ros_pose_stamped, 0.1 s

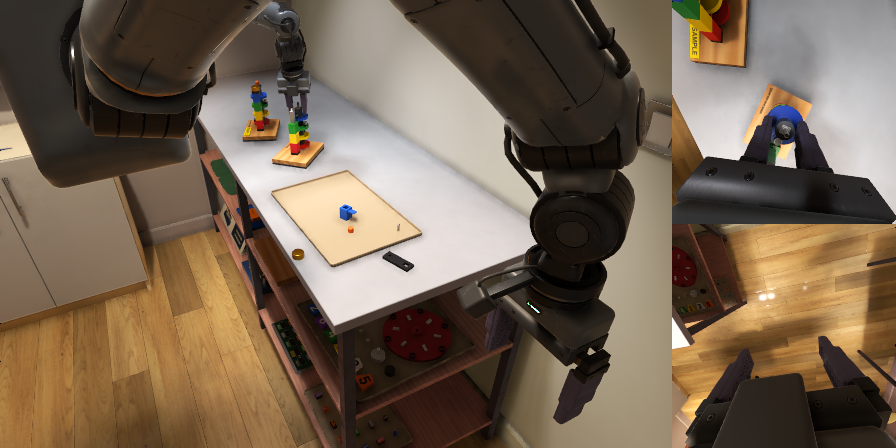R 346 -524 259, 0 0 -100, 0 -100 0, 94. L 512 607 157, 14 24 -96, 87 -50 1, 33. Base. Camera 23 -733 686, 34 75 -57, 90 -43 -3
right_pose: {position: {x: 0.3458, y: -0.5238, z: 0.2587}, orientation: {x: -1.000, y: 0.000, z: 0.000, w: 0.000}}
right_gripper: {position: 0.0940}
left_pose: {position: {x: 0.5121, y: 0.6068, z: 0.1574}, orientation: {x: -0.857, y: -0.496, z: -0.123, w: 0.067}}
left_gripper: {position: 0.0333}
base: {forward: 0.0000, left: 0.0000, turn_left: 0.000}

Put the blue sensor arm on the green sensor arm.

right_pose: {position: {x: 0.3458, y: -0.5237, z: 0.2586}, orientation: {x: -1.000, y: 0.000, z: 0.000, w: 0.000}}
left_pose: {position: {x: 0.5115, y: 0.5982, z: 0.1824}, orientation: {x: -0.852, y: -0.505, z: -0.121, w: 0.067}}
base: {forward: 0.0000, left: 0.0002, turn_left: 0.000}
